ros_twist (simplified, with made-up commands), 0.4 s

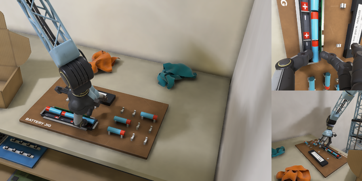R 535 -163 50, 33 5 -94, 93 -17 31, 18, tips 0 -22 176, 30 100 175, 0 19 178, -30 100 175. Camera -275 -498 839, 78 14 -61, 21 -98 4

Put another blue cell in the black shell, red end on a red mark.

twist: {linear: {x: -0.001, y: -0.004, z: 0.046}, angular: {x: 0.00, y: 0.00, z: 0.00}}
gripper: {position: 0.026}
thumb: {thumb_x: 0.000, thumb_y: -0.004, thumb_z: 0.000}
index: {index_x: 0.000, index_y: 0.044, index_z: -0.027}
middle: {middle_x: 0.000, middle_y: 0.005, middle_z: 0.000}
ring: {ring_x: 0.000, ring_y: 0.048, ring_z: -0.034}
